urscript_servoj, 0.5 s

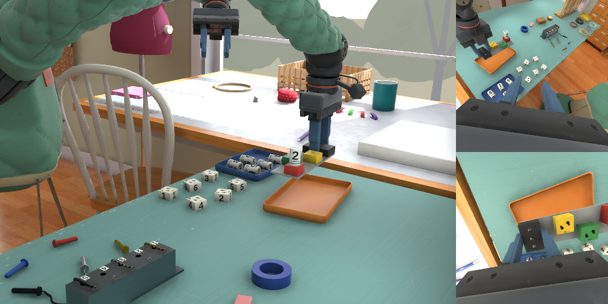R joints -46 133 37 112 111 -63 92, 721 -322 842, 1 0 -100, -72 -70 -1, 37. L joints 108 39 -93 125 125 -42 -26, 539 -98 1014, -17 -75 -64, -98 22 0, 42. Torso joints 466. Camera 260 -1399 1193, 22 93 -30, 97 -23 2
servoj([-0.8054, 2.3141, 0.6385, 1.9529, 1.9328, -1.1077, 1.6084]) # right
rq_move(169) # right
servoj([1.8827, 0.6815, -1.6174, 2.1885, 2.1887, -0.7261, -0.4515]) # left
rq_move(159) # left
set_torso([0.466])

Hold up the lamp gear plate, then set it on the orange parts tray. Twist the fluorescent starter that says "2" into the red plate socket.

servoj([-0.8729, 2.3249, 0.6274, 1.9488, 1.8790, -1.0527, 1.5273]) # right
rq_move(254) # right
servoj([1.8729, 0.7796, -1.5797, 2.2330, 2.2307, -0.7872, -0.4910]) # left
